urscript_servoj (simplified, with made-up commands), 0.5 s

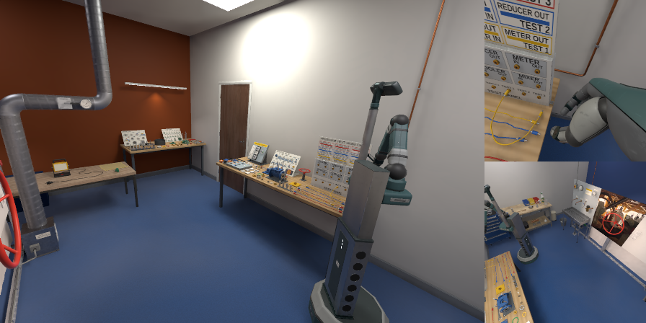R joints -71 22 126 -4 49, 193 493 1160, -38 29 -88, 82 54 -18, 14, tips 15 27 124, 16 67 126, 6 44 74. Torso joints 857. Base. Camera -862 -1254 1711, -3 96 -28, 100 5 5
servoj([-1.2386, 0.3916, 2.1990, -0.0751, 0.8518])
rq_move(219)
set_thumb([0.015, 0.027, 0.124])
set_index([0.016, 0.067, 0.126])
set_middle([0.006, 0.044, 0.074])
set_torso([0.857])
set_base([0.000, 0.000, 0.0000])

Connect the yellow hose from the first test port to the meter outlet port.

servoj([-1.2688, 0.6085, 2.0812, -0.2075, 0.4887])
set_index([0.015, 0.067, 0.125])
set_base([0.000, 0.000, -0.0002])
